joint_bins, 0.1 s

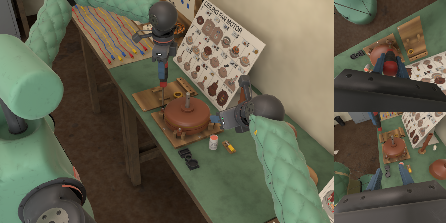R joints 108 61 -89 128 -53 51 -27, 576 -96 244, 2 77 -64, 100 -2 0, 46. L joints 117 57 -93 129 113 -97 -147, 549 218 211, 0 2 -100, 64 77 1, 29. Torso joints 445. Camera 59 -757 963, 35 68 -65, 89 -46 -1

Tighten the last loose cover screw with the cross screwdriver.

128 128 128 128 128 128 128 108 129 128 129 128 129 129 139 0 128
